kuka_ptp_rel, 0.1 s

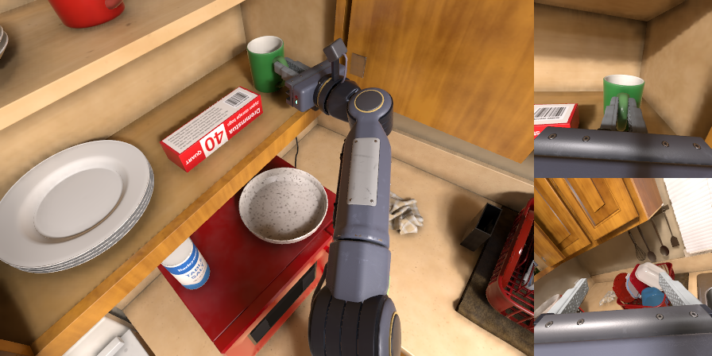R joints -4 -43 -20 121 48 50 124, 318 -266 1383, 84 54 -7, 47 -78 -41, 110. L joints 32 14 12 53 79 -52 71, 449 711 1515, 22 98 0, 98 -22 0, 14. Torso joints 594. Camera 35 355 1823, 42 48 -77, 65 -75 -11

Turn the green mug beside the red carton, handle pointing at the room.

L: PTP_REL {A1 -1.23, A2 2.21, A3 -0.53, A4 -2.92, A5 -1.31, A6 -3.20, A7 -0.25}
L: GRIP(0.2)
